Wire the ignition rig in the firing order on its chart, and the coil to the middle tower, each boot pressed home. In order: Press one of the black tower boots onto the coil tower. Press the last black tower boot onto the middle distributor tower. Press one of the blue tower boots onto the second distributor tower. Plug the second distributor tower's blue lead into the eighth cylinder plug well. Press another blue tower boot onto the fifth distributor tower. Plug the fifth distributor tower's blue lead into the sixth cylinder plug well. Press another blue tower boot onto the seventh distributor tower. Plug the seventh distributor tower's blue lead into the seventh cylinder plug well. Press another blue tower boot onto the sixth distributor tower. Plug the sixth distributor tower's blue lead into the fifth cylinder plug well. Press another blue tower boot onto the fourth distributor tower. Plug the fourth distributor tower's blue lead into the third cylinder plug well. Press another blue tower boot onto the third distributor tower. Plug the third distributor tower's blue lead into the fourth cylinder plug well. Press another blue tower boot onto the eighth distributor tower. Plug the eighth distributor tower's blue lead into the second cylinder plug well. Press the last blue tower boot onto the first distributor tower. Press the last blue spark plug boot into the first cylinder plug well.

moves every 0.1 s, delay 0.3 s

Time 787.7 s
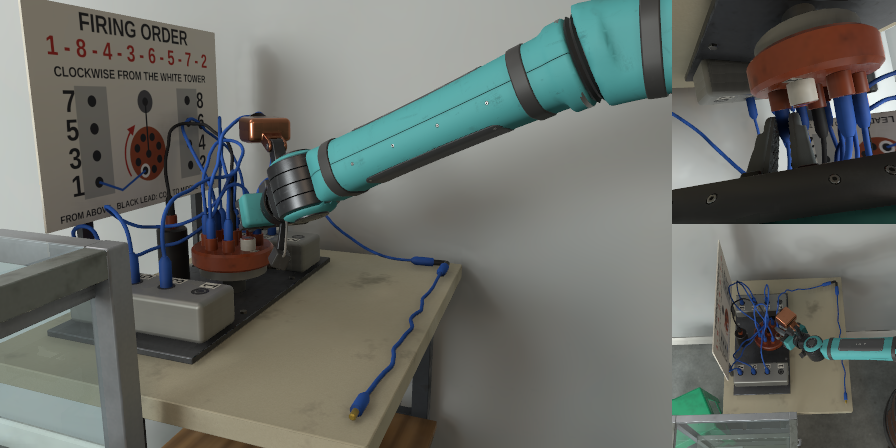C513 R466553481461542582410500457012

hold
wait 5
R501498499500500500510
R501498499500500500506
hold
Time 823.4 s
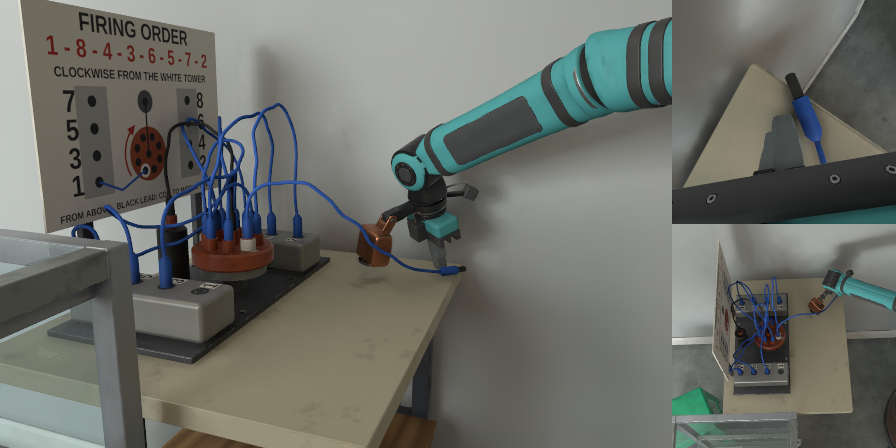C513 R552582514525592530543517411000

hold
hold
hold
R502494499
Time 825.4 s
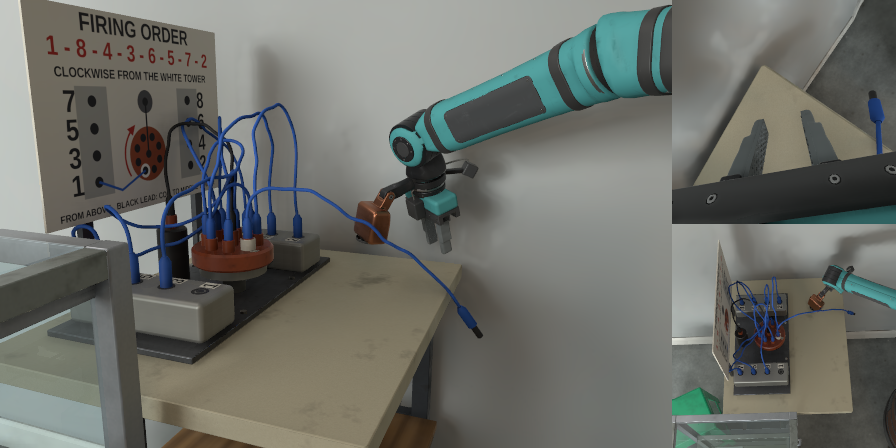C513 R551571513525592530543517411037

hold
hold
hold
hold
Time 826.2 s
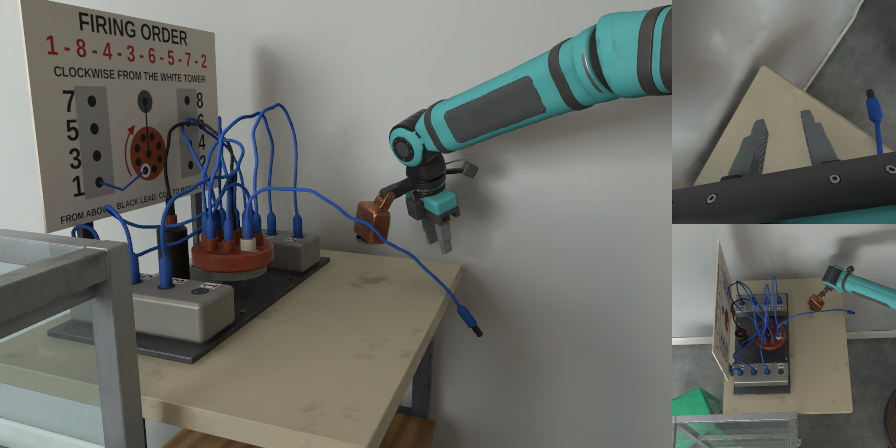C513 R551571513525592530543517411037

R511501488495507514500
R512501487494509517500
R512501487493510519500
R511501484493509519500
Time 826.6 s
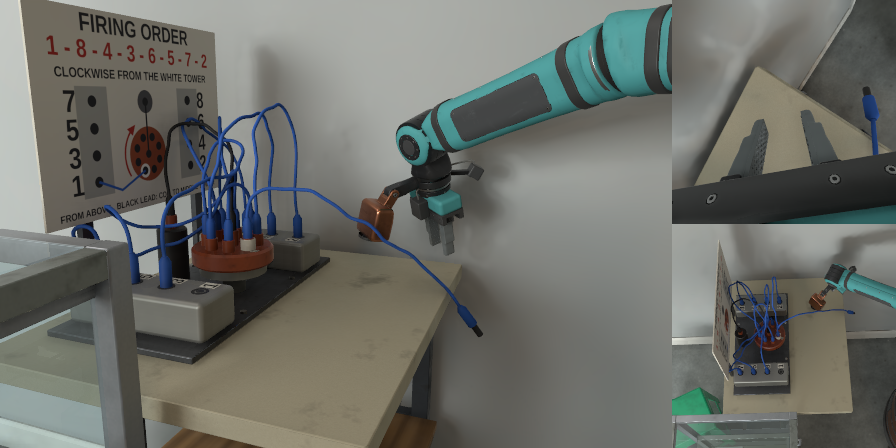C513 R552572511520594527539518410036

R509500479494509520500
R508503472494509520500
R510513465493509520500
R515522462492507519500
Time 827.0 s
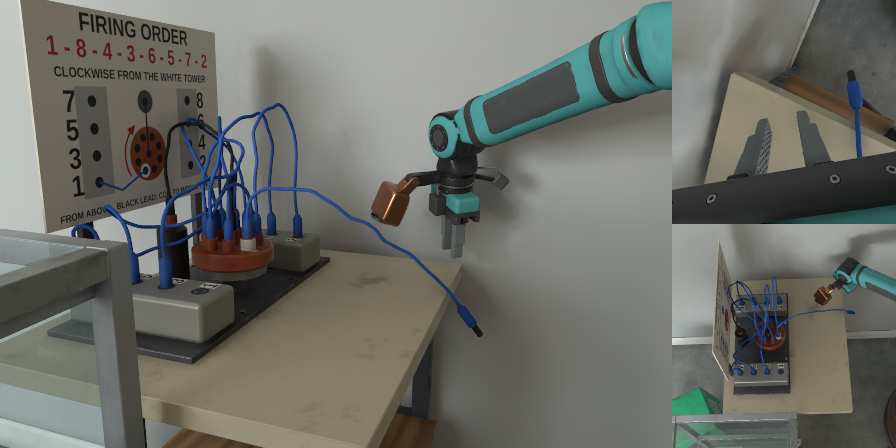C513 R556572506502598518525517405029

R520527463491505520500
R521526467491503519500
R517521472492502517500
R510517479494501513500
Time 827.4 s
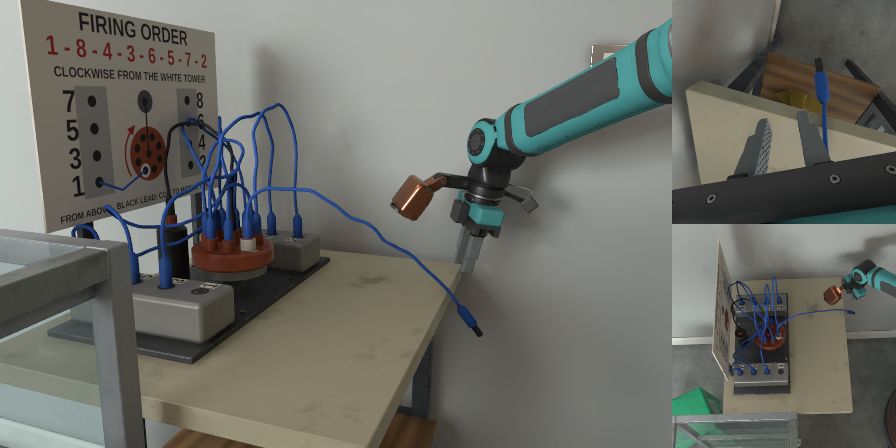C513 R560578495480597511512514402029

R502512486496501509500
R498507493497501506500
R497503497
hold
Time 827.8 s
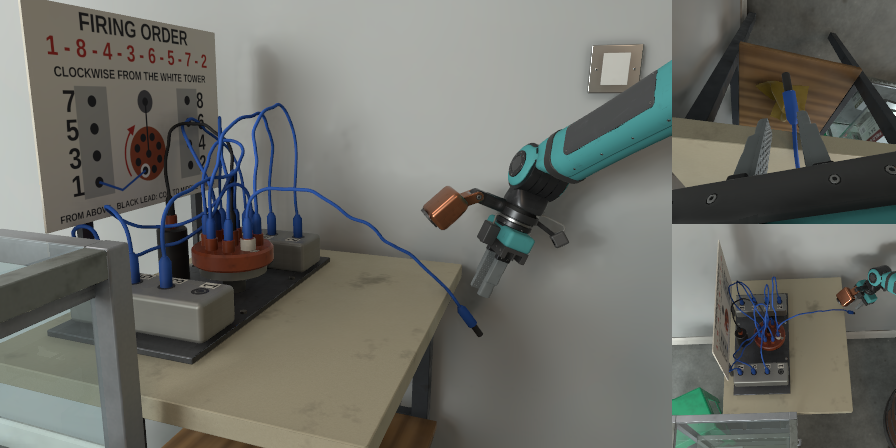C513 R565585486462592504507507400029

hold
hold
R496512499
R491523498500501500500
R486526498
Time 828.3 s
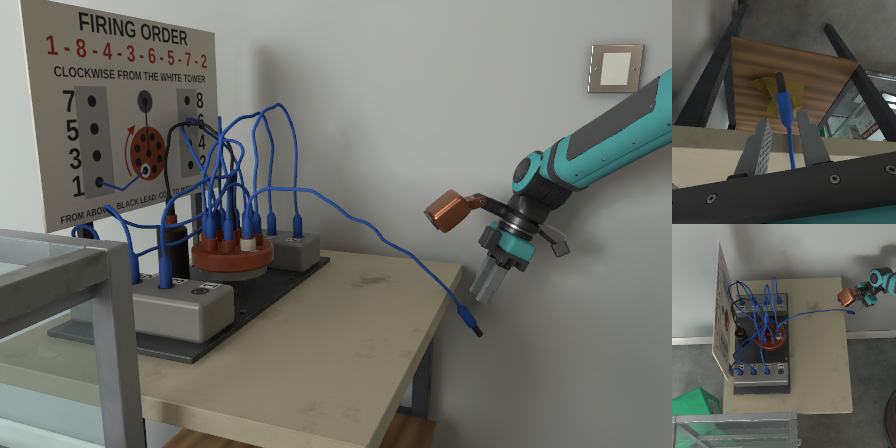C513 R564587485458591502506505400029

R486519499
R489510499
R493505499
hold
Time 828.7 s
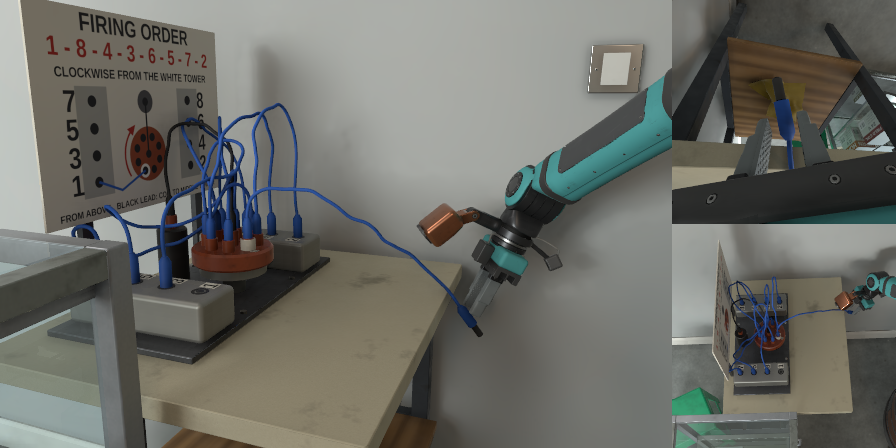C513 R560594485458591502505505400029

hold
hold
R501498499501500500471
hold
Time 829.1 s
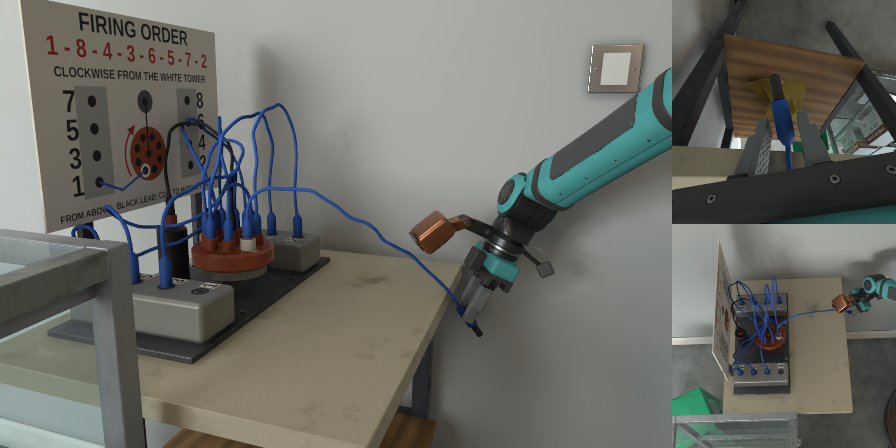C513 R558596485458591502505505400029

hold
hold
R500499500
hold
hold
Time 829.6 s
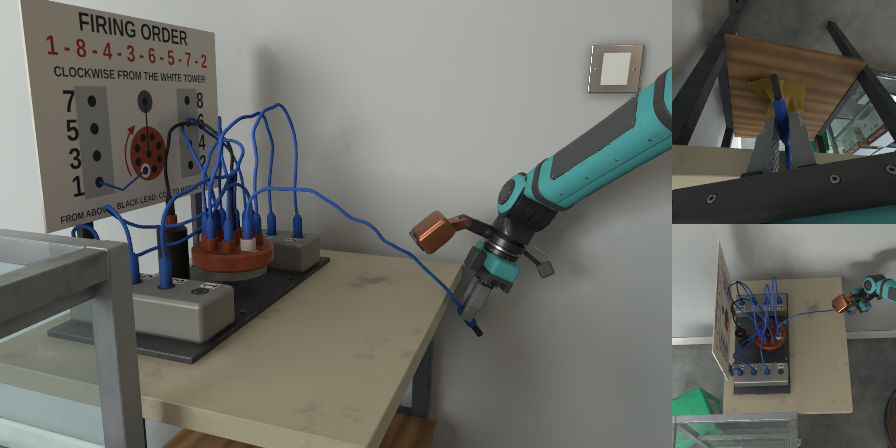C513 R558596484458591503505506400011

hold
hold
hold
R505490499
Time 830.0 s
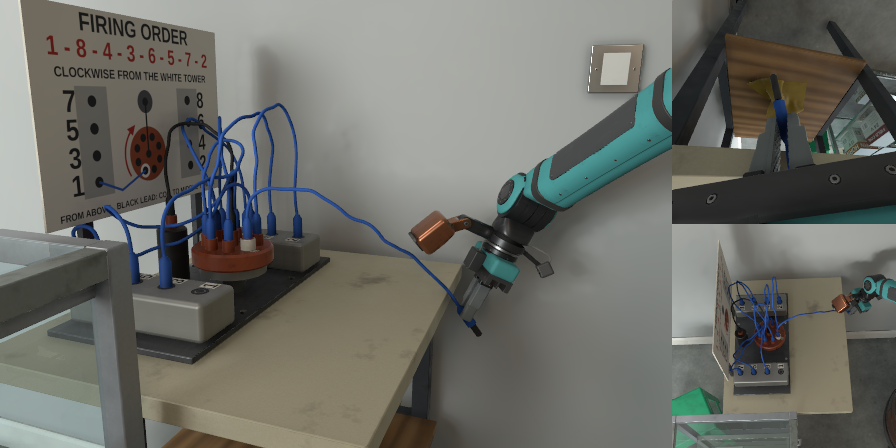C513 R558596485458591503505506400010

R509480500
R514465501
R516454503
R515443505500499500500
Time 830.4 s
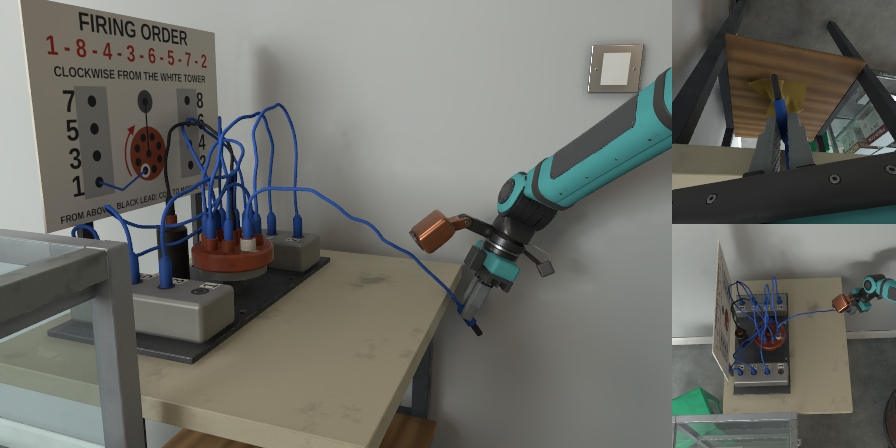C513 R558595485458591503505506400010

R512436507500498500500
R506431507499497501500
R500430506499497502500
R493430502499497503500
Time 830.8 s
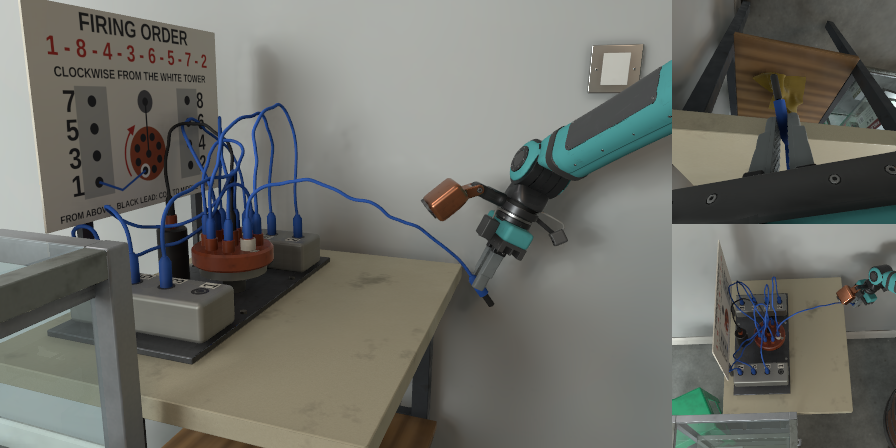C513 R563579486458591503506506400010

R488431496500497503500
R482433488500497504500
R478436480500497504500
R475441470499498505500
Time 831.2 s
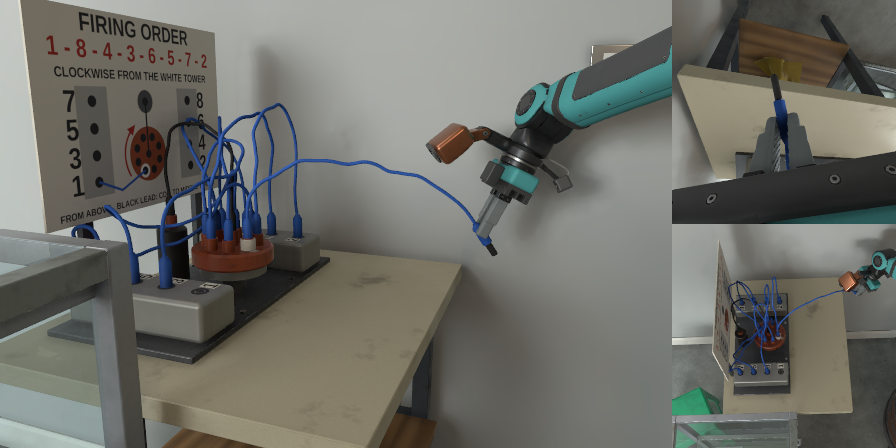C513 R563556488456590501509505401010

R474446462499498505500
R473451454499498505500
R473456450499499505500
R472460447499499505500
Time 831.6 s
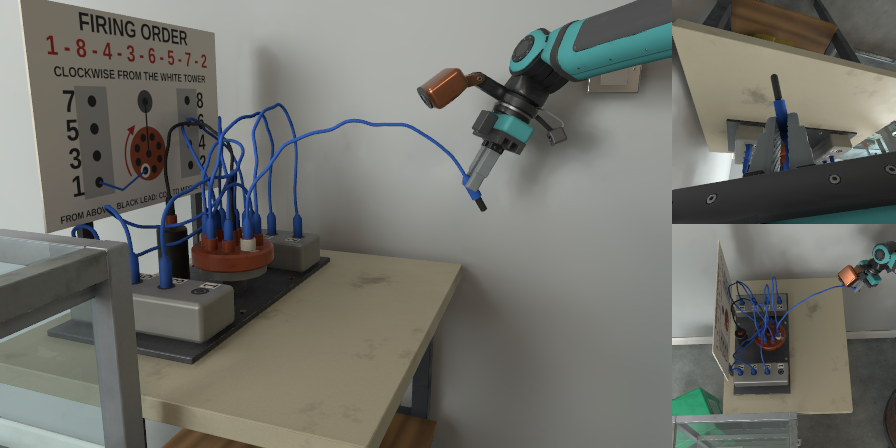C513 R555535481452588499511505401010

R471464446498500506500
R470467445498500506500
R469469444498500506500
R468470443499500506500
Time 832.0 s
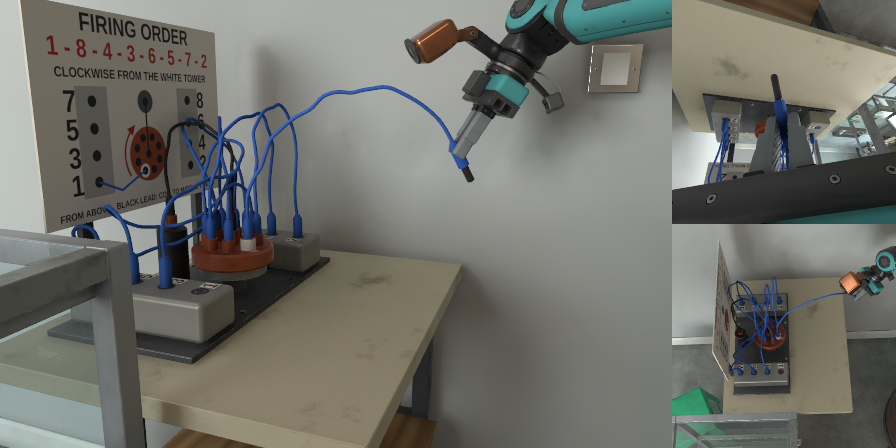C513 R545520464448585498512505401010

R466471443499500506500
R464473444499500506500
R461475446499500506500
R458476448499501507500
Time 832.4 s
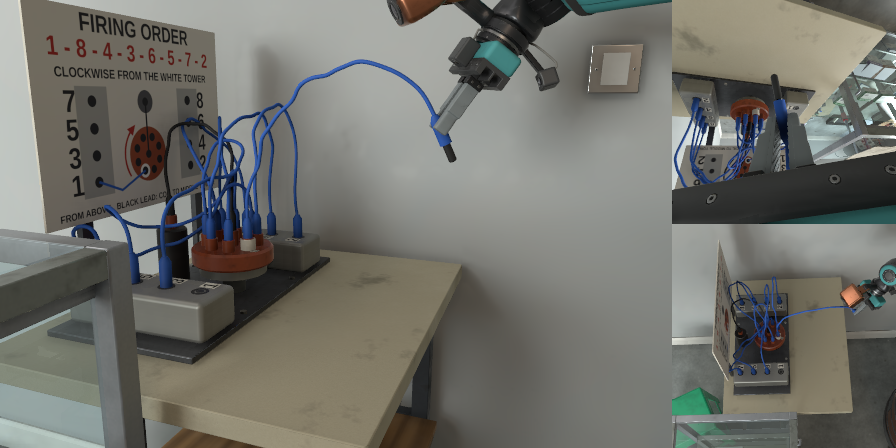C513 R534510445443582497512504401010

R454477451498501507500
R448478457498501507500
R443481464498501507500
R437484473498501508500
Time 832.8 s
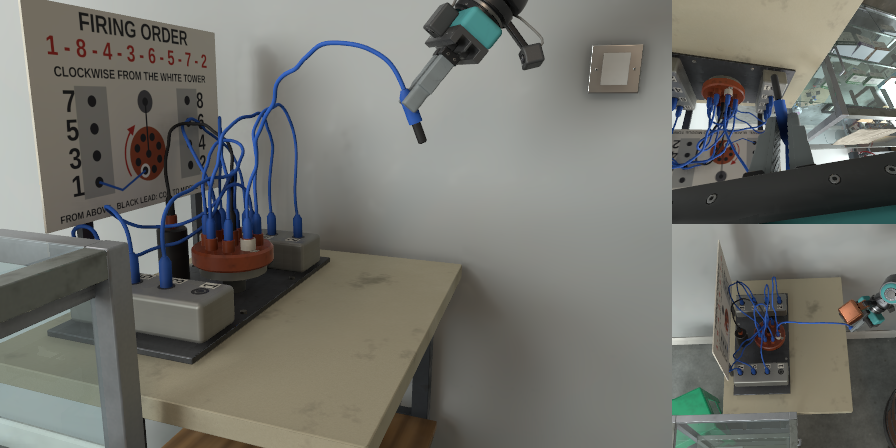C513 R520501427438578496511504401010

R434488482499501508500
R432493493499501508500
R431500503499502508500
R434509514498503509500
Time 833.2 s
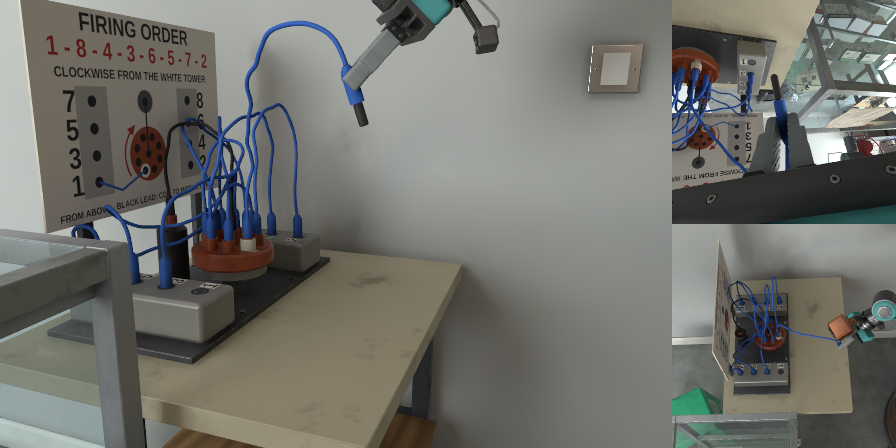C513 R500495415432573496509503400010

R439519522498504510500
R449531529499505511500
R460542532499506511500
R472552532500506511500
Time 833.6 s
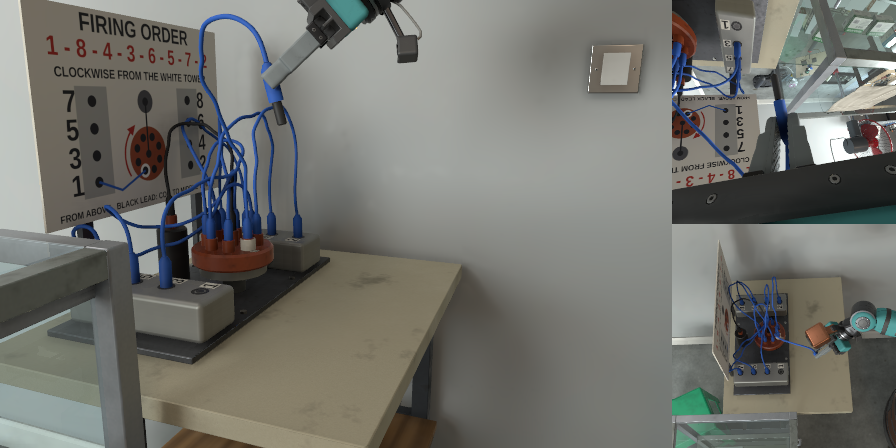C513 R476496417426567496506501400010

R480558530500507510500
R484562526500506509500
R485563522500506508500
R484565517
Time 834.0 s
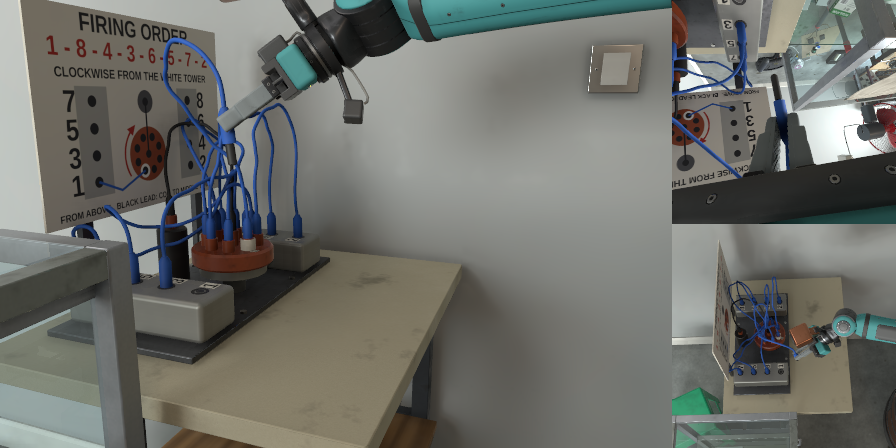C513 R463511427418557500500500400010

R482564513500503503500
R482558509500502502500
R482550505500502501500
R486537503
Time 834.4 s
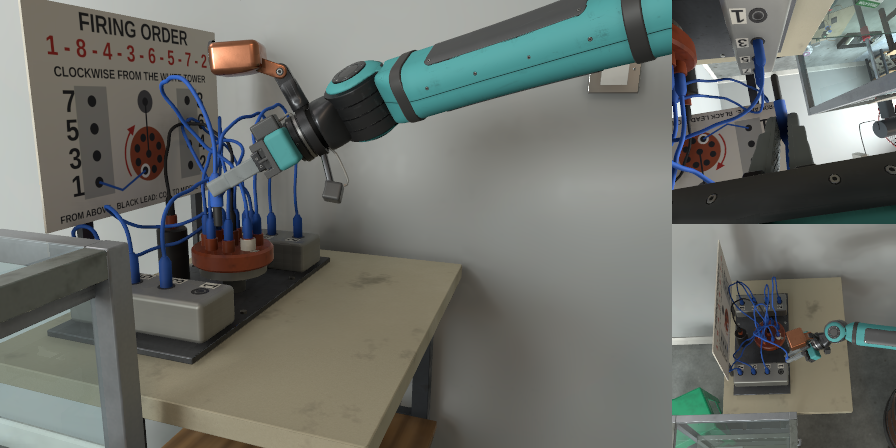C513 R457533435413550505494500400010

R490525501
R494513500
hold
hold
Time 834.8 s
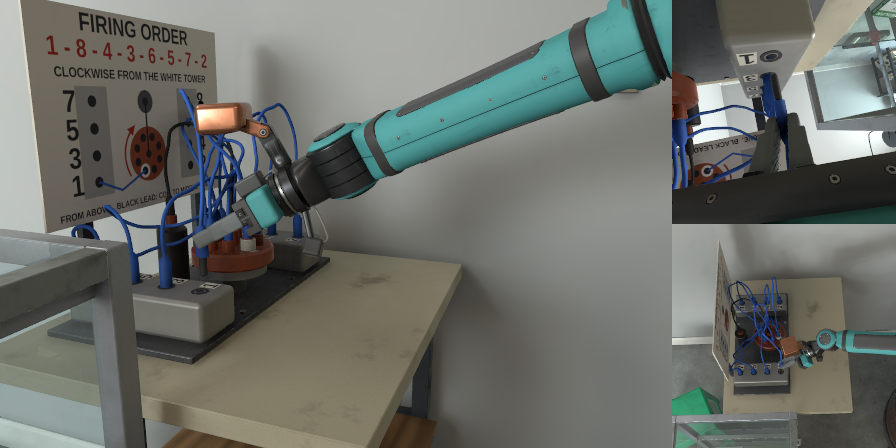C513 R451550437413549507492500400010

hold
hold
hold
R500499499500500499500
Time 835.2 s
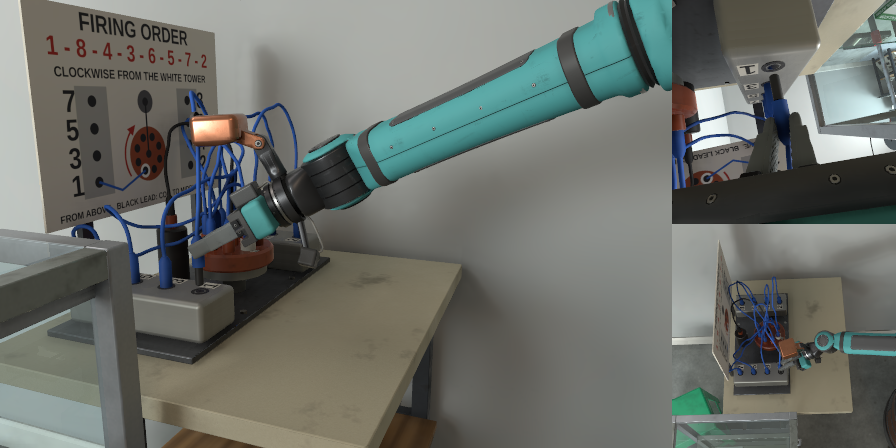C513 R450552437413549507492500400014

R499500498500500498500
R499500498500500497500
R500501498
R501502499
R501504499
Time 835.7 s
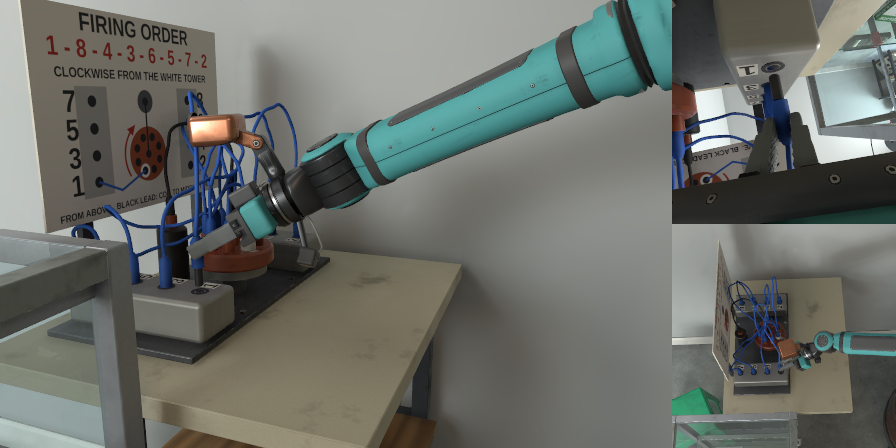C513 R449552437414550507492500400015

R501505499
R500505499
R500504500
R499502500
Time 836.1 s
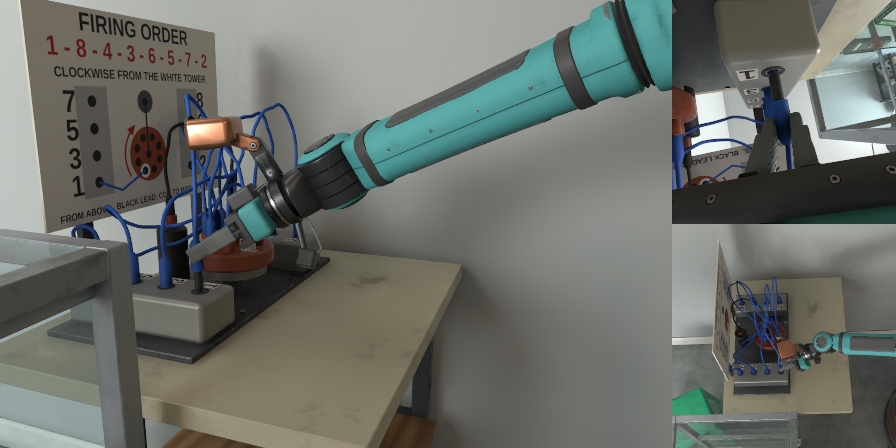C513 R449554437414551507492500400015

R500502499
R500503498500500500500
R502503498
R502504500
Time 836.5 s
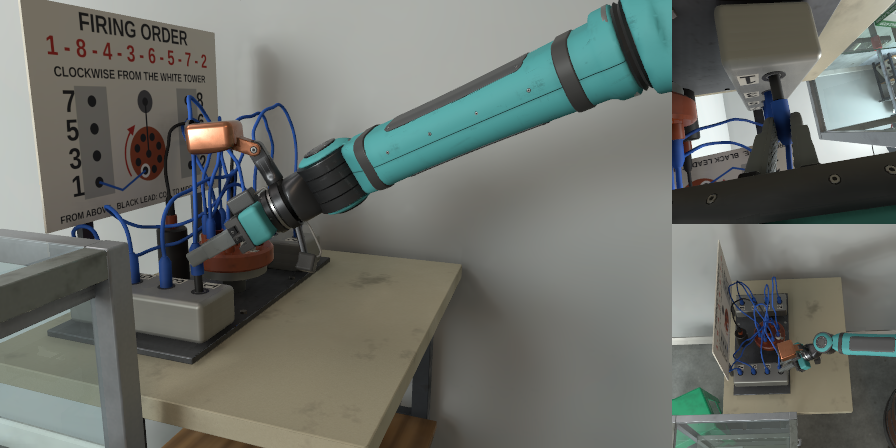C513 R449555437414551507492500400015

R501506500
R500508500
R500506499
R500506499
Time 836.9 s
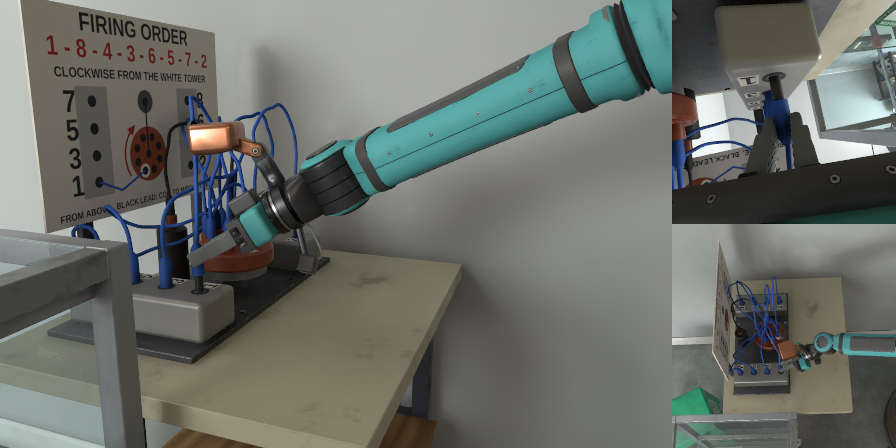C513 R449555437414550507492500400015

R500507499
R499509499
R499508499
R499508499
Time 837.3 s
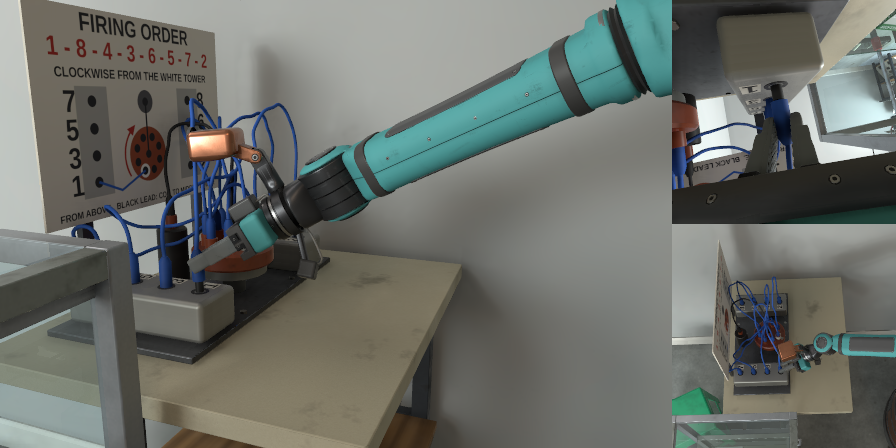C513 R449558437414551507492500400015

R499510499
R499511500
R499512500
R499512500
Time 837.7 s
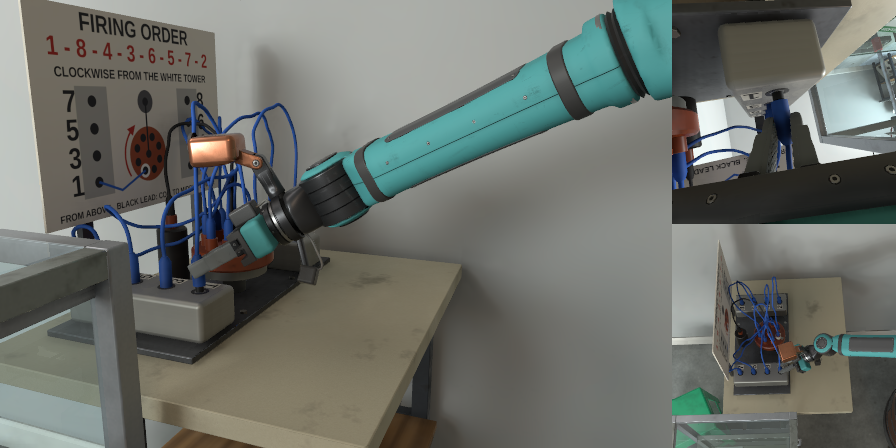C513 R449559437414550507492500400015

R499512499
R499512499
R499514499
R500499499500500499500
